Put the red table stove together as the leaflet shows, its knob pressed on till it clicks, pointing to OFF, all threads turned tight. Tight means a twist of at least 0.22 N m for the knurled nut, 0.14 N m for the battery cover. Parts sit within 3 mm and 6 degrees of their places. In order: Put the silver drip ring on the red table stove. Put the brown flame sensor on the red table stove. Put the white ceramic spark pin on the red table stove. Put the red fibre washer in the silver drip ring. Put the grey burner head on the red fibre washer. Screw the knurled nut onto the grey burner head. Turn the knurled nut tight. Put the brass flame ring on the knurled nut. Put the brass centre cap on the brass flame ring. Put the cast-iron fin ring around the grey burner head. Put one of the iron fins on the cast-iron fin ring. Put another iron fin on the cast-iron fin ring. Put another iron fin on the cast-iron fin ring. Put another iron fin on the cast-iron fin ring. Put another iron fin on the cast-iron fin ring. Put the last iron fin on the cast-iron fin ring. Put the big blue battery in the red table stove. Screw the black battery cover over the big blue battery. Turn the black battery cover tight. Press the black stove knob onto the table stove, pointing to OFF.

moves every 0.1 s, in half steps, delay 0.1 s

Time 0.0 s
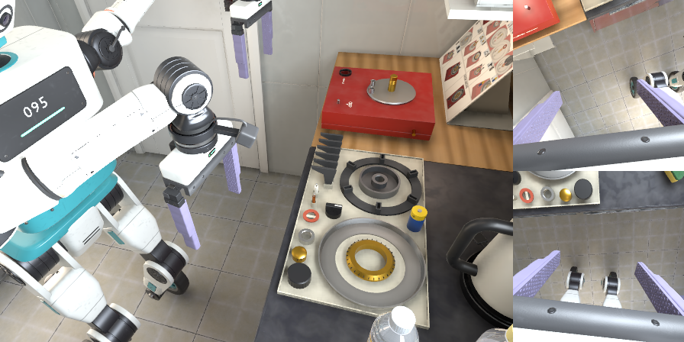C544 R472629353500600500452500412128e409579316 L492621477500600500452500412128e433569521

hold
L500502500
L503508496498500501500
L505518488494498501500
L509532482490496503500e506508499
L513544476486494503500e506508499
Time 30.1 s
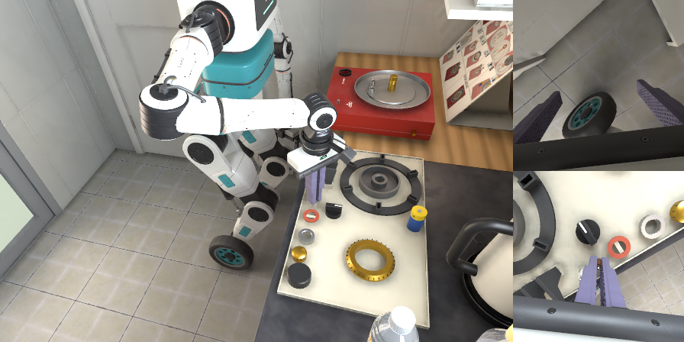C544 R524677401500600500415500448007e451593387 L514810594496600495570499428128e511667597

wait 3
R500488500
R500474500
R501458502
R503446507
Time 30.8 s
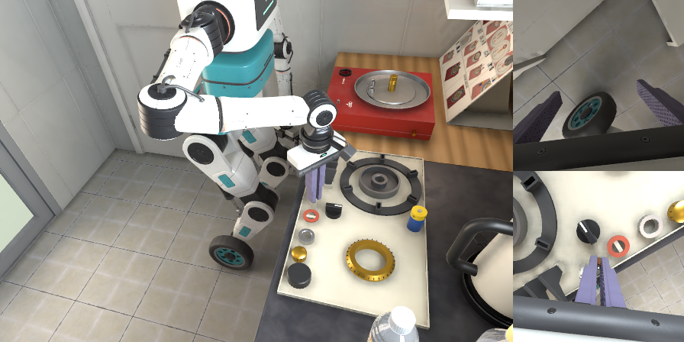C544 R524674401500600500415500448007e451593387 L514810594496600495570499428128e511667597

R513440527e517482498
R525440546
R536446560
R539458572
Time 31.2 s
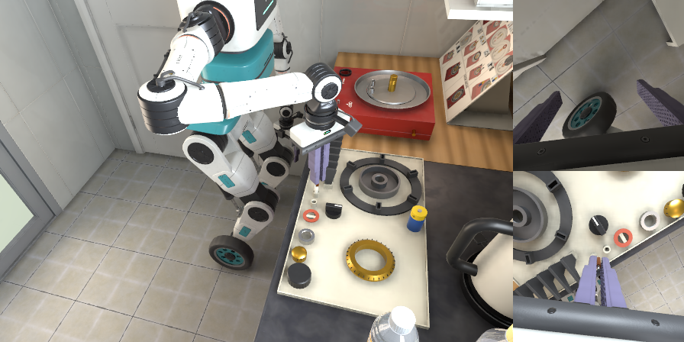C544 R528660409500600500415500448007e457589387 L514810594496600495570499428128e511667597

R544472581
R549482587500500500500
R550490589
R550494589e589474523
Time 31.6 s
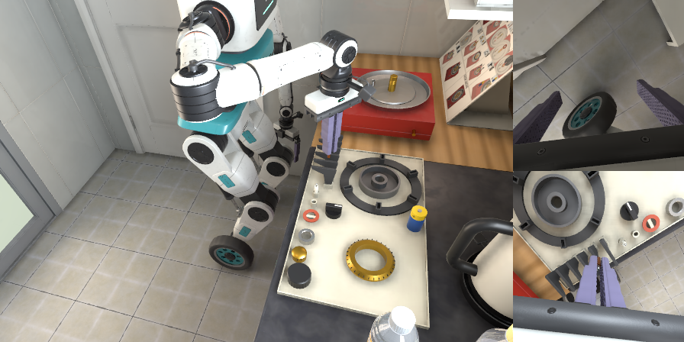C544 R538654427500600499415499448007e477584389 L514810594496600495570499428128e511667597

R550494589
R550492589
R548494590
R549494587
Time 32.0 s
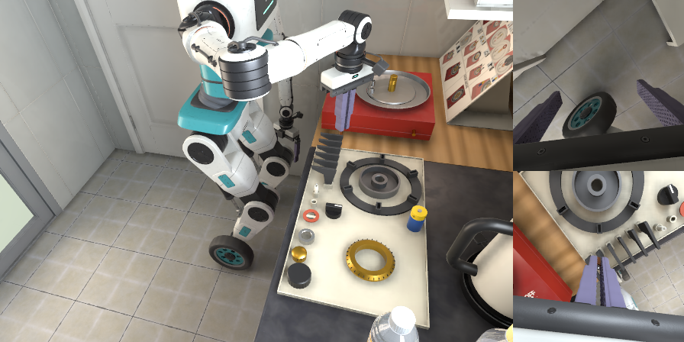C544 R547653445500600499415499448007e492580395 L514810594496600495569499428128e511667597

R549494587e578486555
R550494589e574486562
R550494589e572490565
R548494590e565494570
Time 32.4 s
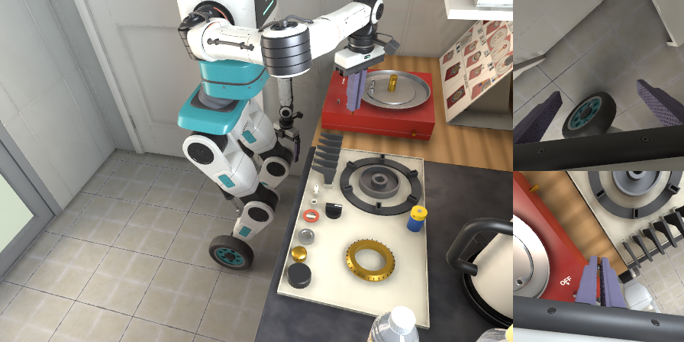C544 R560651467499600499415499448007e515577411 L515810594496600495569499428128e511667597

R549494587e560496573
R549494587
R550494589
R550494589
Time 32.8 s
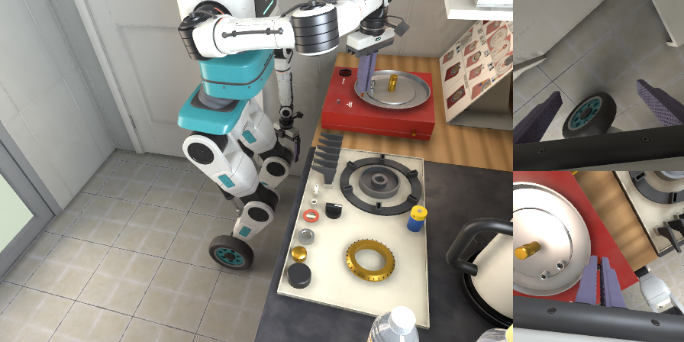C544 R569650484499600499415499448007e525576425 L514810594496600495570499428128e511667597

R549496587
R546502580
R535512559
R522518536
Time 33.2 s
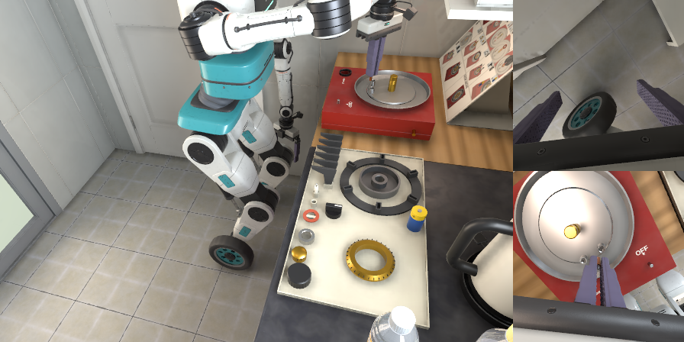C544 R581650506499600500415499448007e535579449 L514810594496600495570499428128e511667597

R511512514
hold
hold
hold
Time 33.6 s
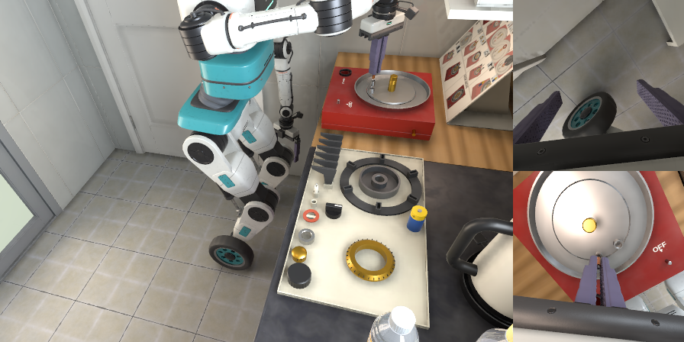C544 R583652509500600500415500448007e536580451 L514810594496600495570499428128e511667597

R500500500
hold
R500502500
R499508498501500502500
R499512498
R502512499
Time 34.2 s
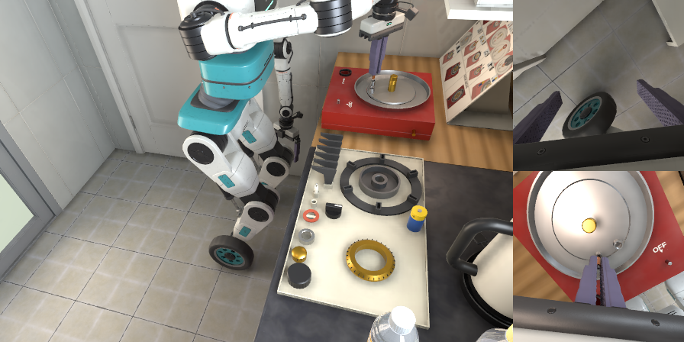C544 R583653509499600500415499448007e536581450 L514810594496600495570499428128e511667597

R500510500
R500510500
R500512500
R500512500
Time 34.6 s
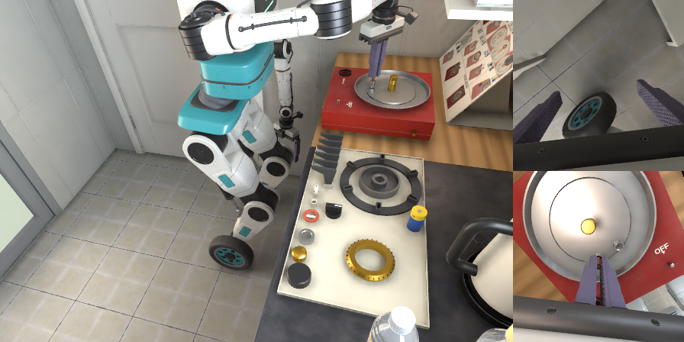C544 R583655509499600500415499448007e536582450 L514810594496600495570499428128e511667597

R500512500
R500510500
R500506500
R500504500
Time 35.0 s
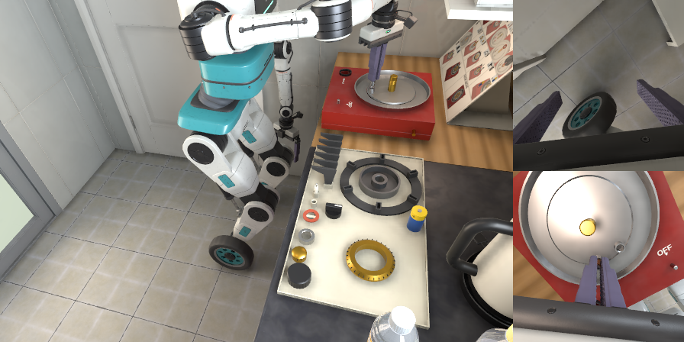C544 R583658509499600500415499448007e536583450 L514810594496600495570499428128e511667597

hold
hold
R500502500500500500510
R500500500500500500513
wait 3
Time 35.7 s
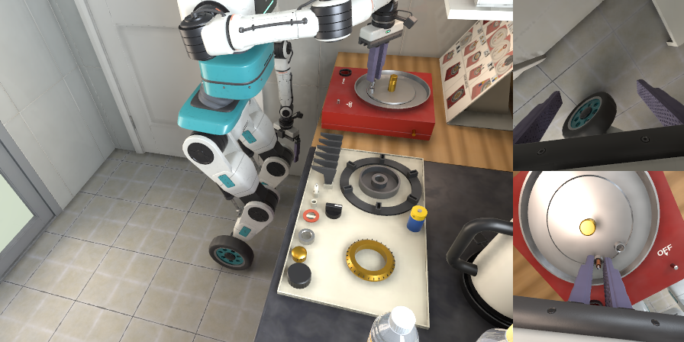C544 R583658509499600500415500448020e536583450 L514810594496600495570499428128e511667597

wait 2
R500472500
R499446498
R496448491
R489466481500500500503
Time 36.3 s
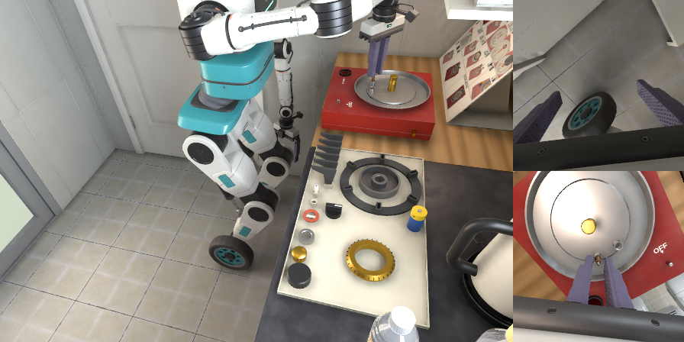C544 R583652508500600500415500448020e536580450 L514810594496600495570499428128e511667597

R474486455500502500500
R459500429e472486420
R451508413500502500500
R446512408501504502500
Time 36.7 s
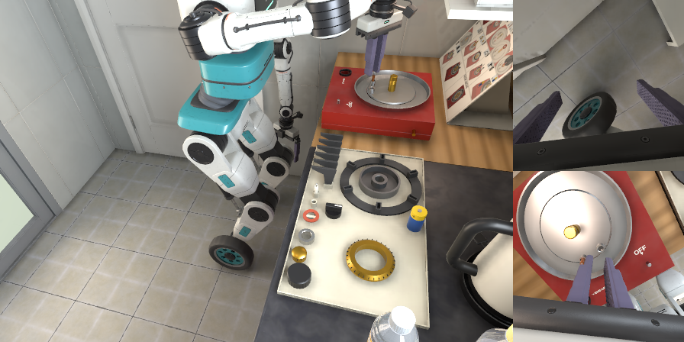C544 R577648499500600500414500449020e532576439 L514810594496600495570499428128e512667597

R446514406
R445514405499502503500
R445514405498504501500
R445514405
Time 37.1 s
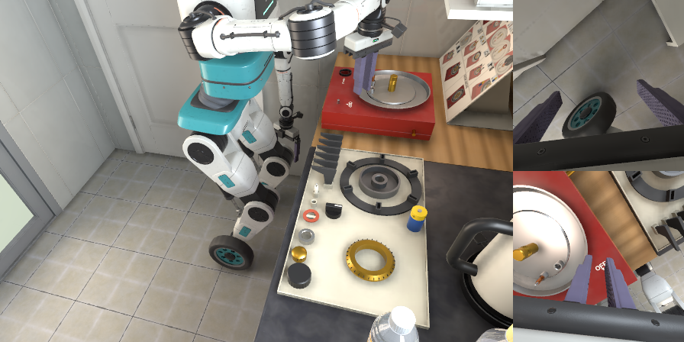C544 R565650478500600501413501451023e520577417 L515810594496600495570499428128e512667597

R445516405499502503500e426506429
R446516406499504503500e420506437
R447512405e416512441
R446514406499502503500e410516448
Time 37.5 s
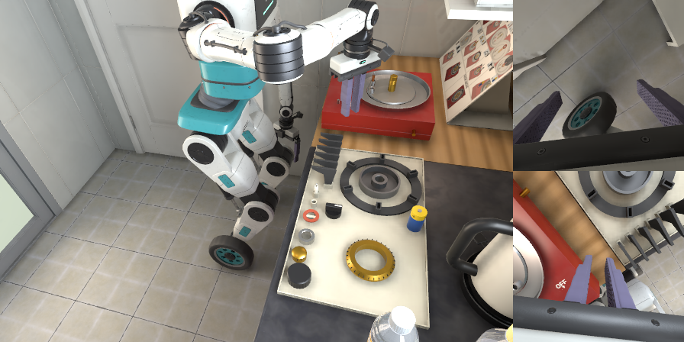C544 R553654457501600501412501453023e503579401 L514810594496600495570499428128e511667597

R446514406499502503500
R446514406498504501500
R446514406
R446514406498502501500
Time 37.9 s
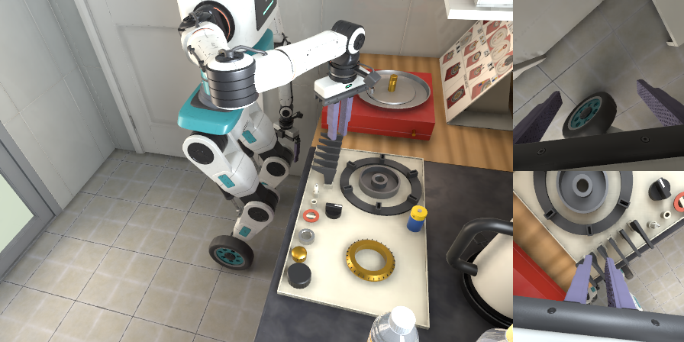C544 R541656436500600501411501455023e481583390 L514810594496600495570499428128e511667597

R446514408498504501500
R449514414
R461516434
R477522458
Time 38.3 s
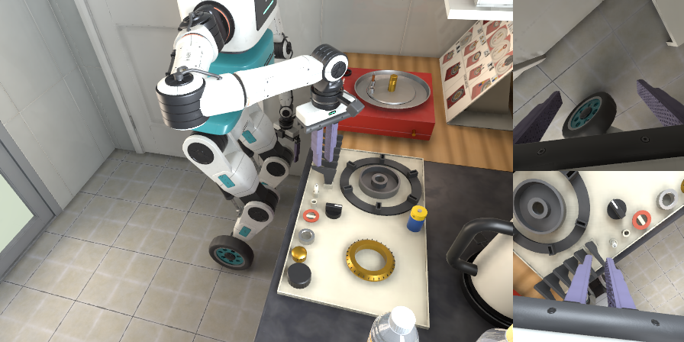C544 R529660415501600500410501457023e459589387 L514810594496600495570499428128e511667597

R490534480
R497544493498502501500
R500530500
hold
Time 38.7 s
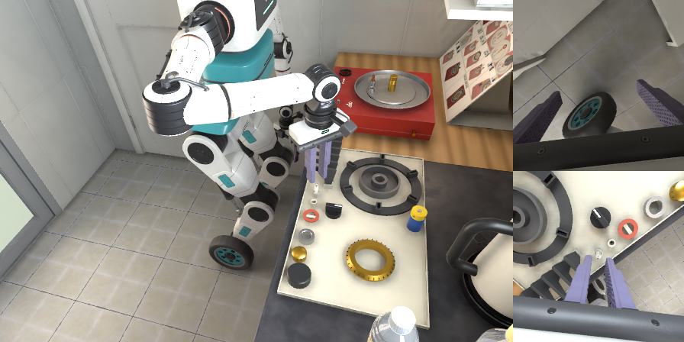C544 R526667410500600500410500457023e455591387 L514810594496600495570499428128e511667597

hold
hold
R502520499
R502540499
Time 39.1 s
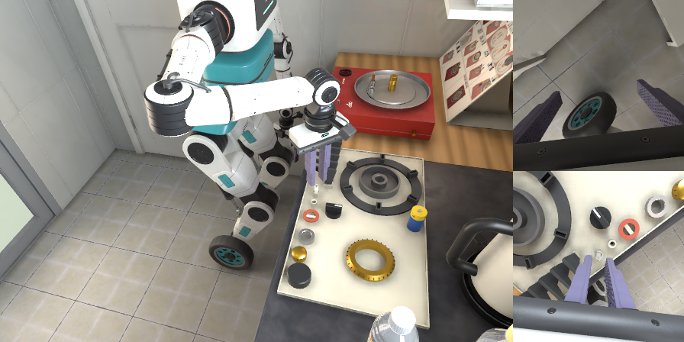C544 R526668410500600500410500457023e455592387 L514810594496600495570499428128e511667597

R499540498
R500530500e506498499
R500518500
hold
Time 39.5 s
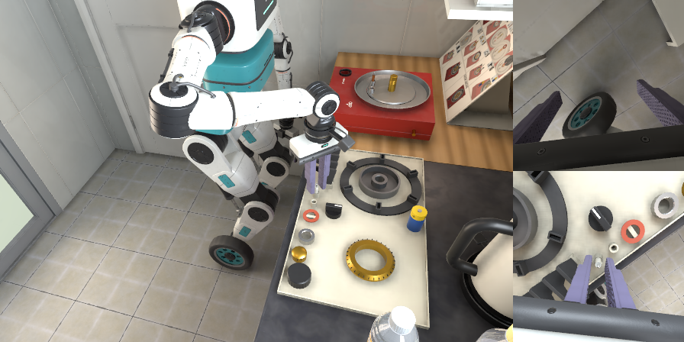C544 R526676410500600500410500457023e456592387 L515810594496600495570499428128e511667597

hold
R500500500500500500477
hold
hold
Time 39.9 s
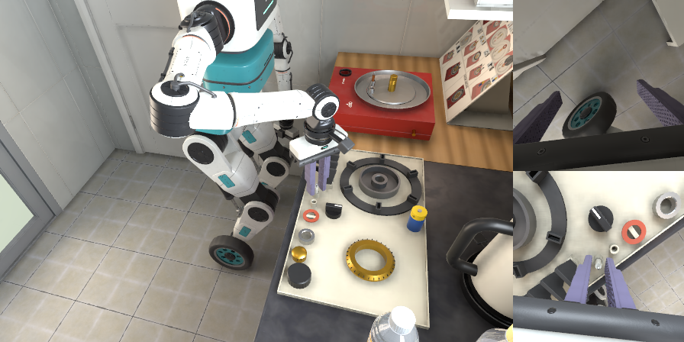C544 R526677410500600500410500457023e457592387 L514810594496600495570499428128e511667597

hold
hold
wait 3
R500488500
R500474500
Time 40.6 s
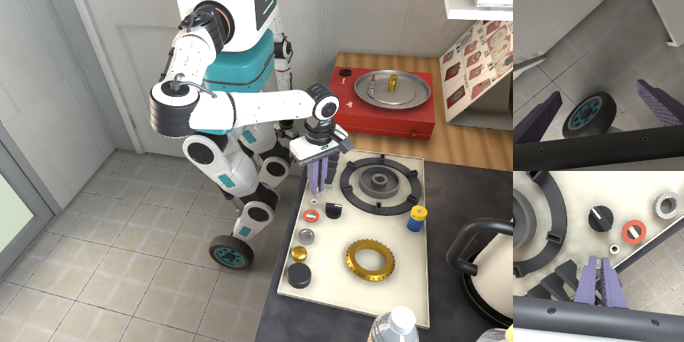C544 R526677410500600500410500457009e457592387 L514810594496600495570499428128e511667597

R501458502
R502444504
R506430513
R513426523501500502500
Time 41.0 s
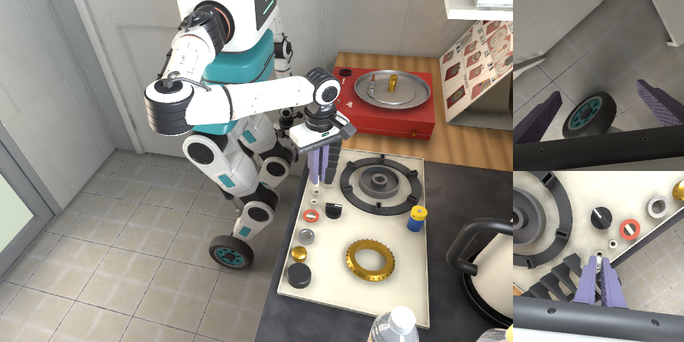C544 R527664411501600500410500457009e455590387 L514810594496600495570499428128e511667597

R526442539
R535466554
R543482570e574472506
R549488583e587470513
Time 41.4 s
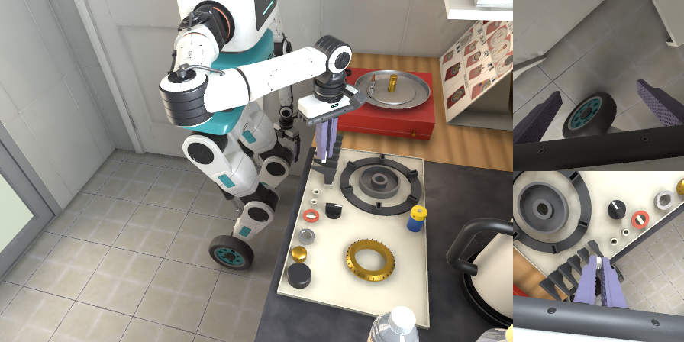C544 R533655420500600500410499457009e463587387 L514810594496600495570499428128e511667597

R554492589e594474519
R554494589
R554494587
R554494587
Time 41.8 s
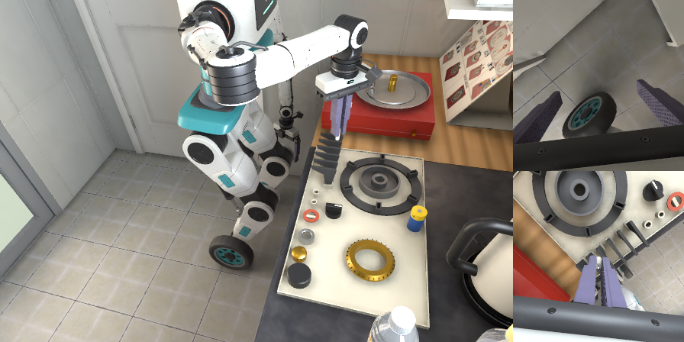C544 R544653440499600499410499457009e485581391 L515810594496600495570499428128e511667597

R554494587
R554494589e583482555
R554494589
R554494587
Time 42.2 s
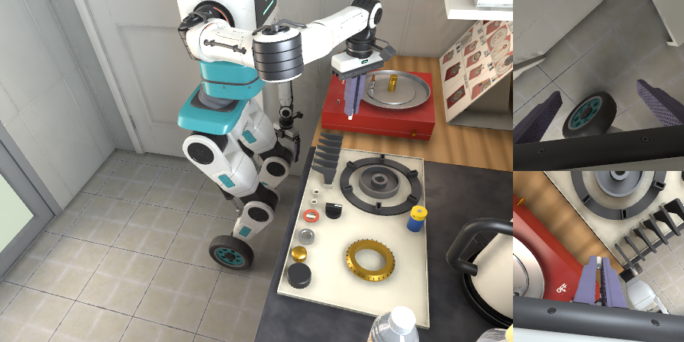C544 R558651462499600499410499457009e509577406 L514810594496600495570499428128e511667597

R554494587
R554494587
R554492587
R553494586
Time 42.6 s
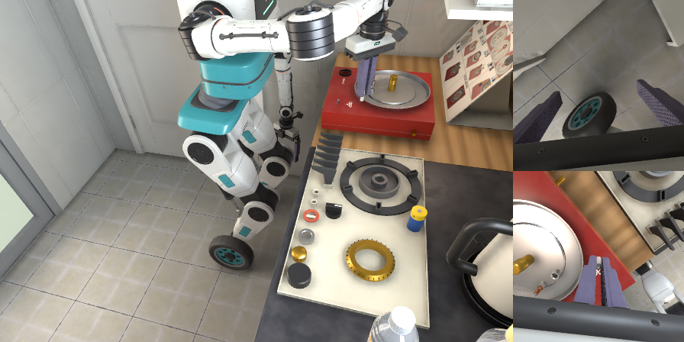C544 R568650479499600500410499457009e521577419 L514810594496600495570499428128e511667597

R550496580
R543498570
R529508546
R518516523
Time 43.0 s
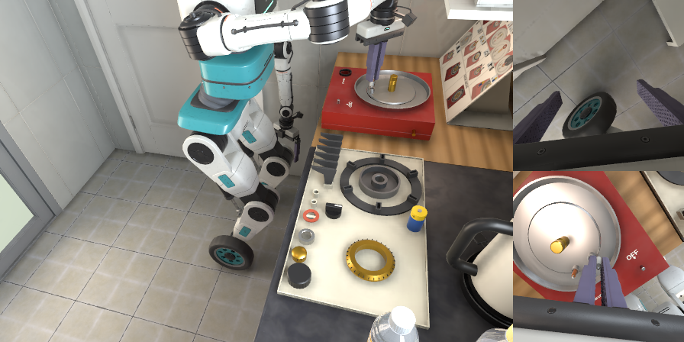C544 R578650496499600500410499457009e531578437 L514810594496600495570499428128e511667597

R508514507
R503506501499500498500
hold
hold
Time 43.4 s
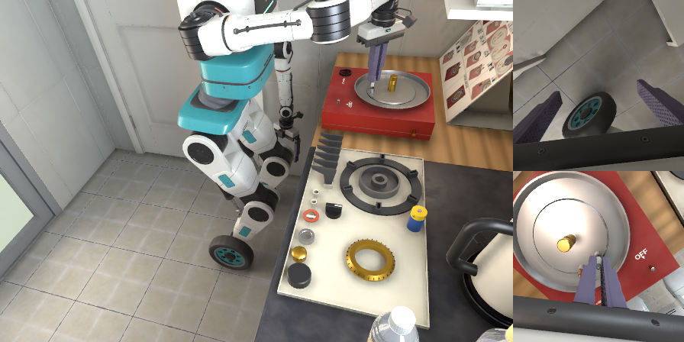C544 R580652498500600499410500457009e533579440 L514810594496600495570499428128e511667597

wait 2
R500502500
R500506500
R499510498503500501500
R500512500
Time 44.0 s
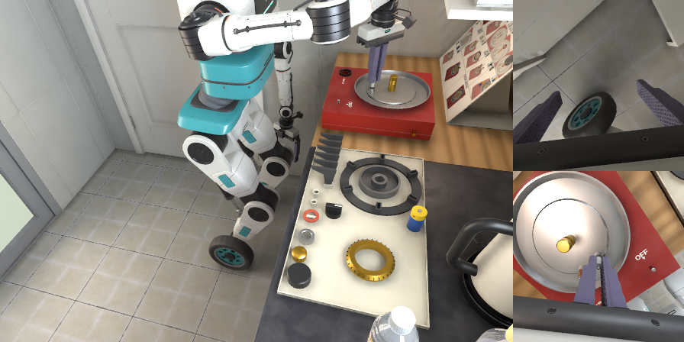C544 R580653498500600500410500457009e533580440 L514810594496600495570499428128e511667597

R500512500
R500510500e501496502
R500510500
R500510500
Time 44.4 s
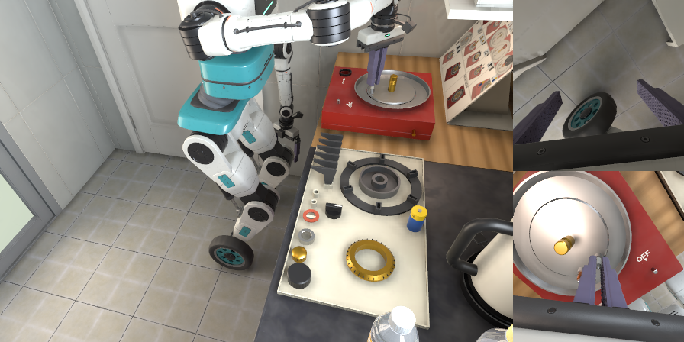C544 R580656498500600501410500457009e533580440 L514810594496600495570499428128e511667597

R500512500
R500512500
hold
hold
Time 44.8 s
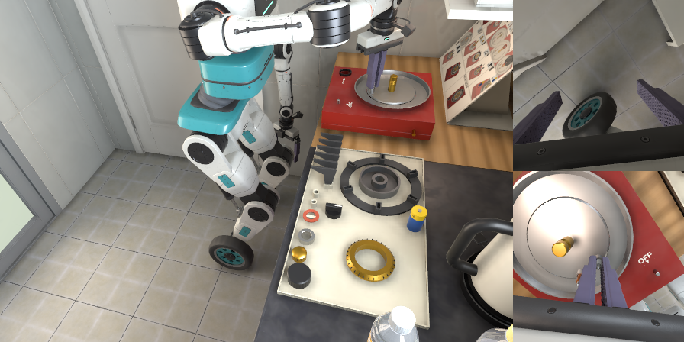C544 R580658498500600501410500457009e533581440 L514810594496600495570499428128e511667597

R500502500500500500510
R500500500500500500513
hold
hold
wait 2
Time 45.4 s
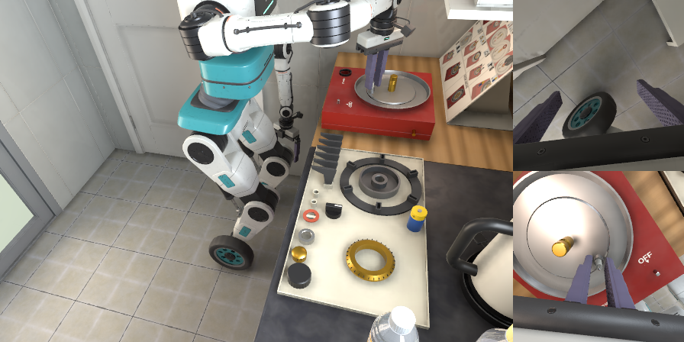C544 R580658498500600500410500457022e533581440 L514810594496600495570499428128e511667597

hold
R500474500
R498450496
R493448486
R484462472500500500524
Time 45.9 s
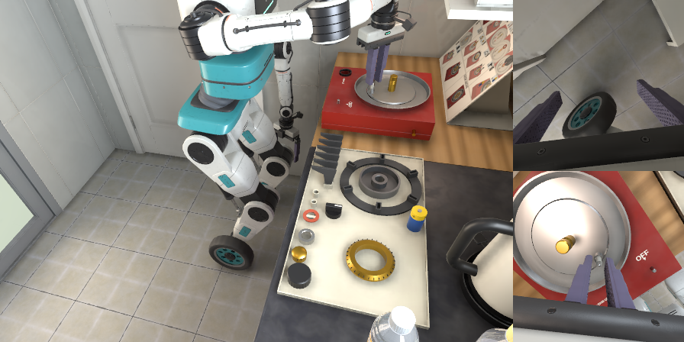C544 R580652498500600501410500457022e532578439 L514810594496600495570499428128e511667597

R471482450500502500500
R458500427498502501500
R453510412498502501500
R451514408498502501500
